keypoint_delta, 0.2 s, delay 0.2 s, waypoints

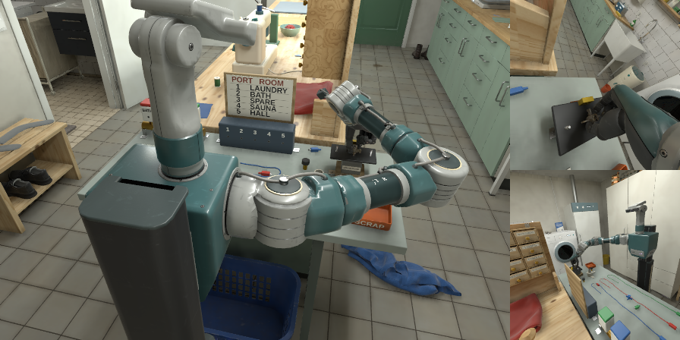R 313 575 929, -1 100 0, 84 1 55, 6, tips 15 30 125, 16 59 126, 6 44 74, -10 40 66, -22 39 60. Base. Camera 1558, 0 58 82, 100 0 0

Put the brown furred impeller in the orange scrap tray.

R500500500506501504495500497t502525491i504476490m500500497r500500497l501500498 B500500500
